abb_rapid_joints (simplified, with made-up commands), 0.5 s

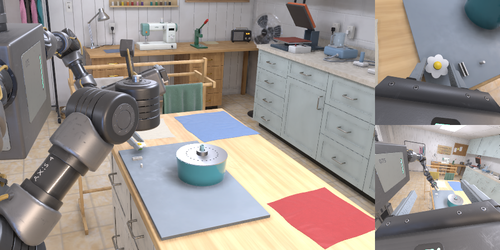R joints 36 64 -4 128 -42 45 -111, 379 -221 500, -4 100 -7, 93 6 35, 110. L joints 57 84 -118 113 15 -17 -106, 408 475 45, 67 -20 -72, -28 -96 0, 52. Torso joints 861. Base. Camera 372 -1037 713, 15 92 -36, 99 -15 2
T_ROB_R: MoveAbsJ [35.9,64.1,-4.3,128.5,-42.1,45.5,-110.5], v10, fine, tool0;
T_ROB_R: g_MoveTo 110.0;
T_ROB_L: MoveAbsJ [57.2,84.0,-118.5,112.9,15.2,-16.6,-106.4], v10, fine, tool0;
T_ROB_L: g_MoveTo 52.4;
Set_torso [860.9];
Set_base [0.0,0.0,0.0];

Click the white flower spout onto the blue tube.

T_ROB_R: MoveAbsJ [35.9,64.2,-4.3,128.4,-42.1,45.5,-110.6], v10, fine, tool0;
T_ROB_L: MoveAbsJ [63.6,80.5,-111.8,121.8,2.8,-33.7,-95.7], v200, fine, tool0;
T_ROB_L: g_MoveTo 41.9;
Set_base [-0.2,0.0,0.0];
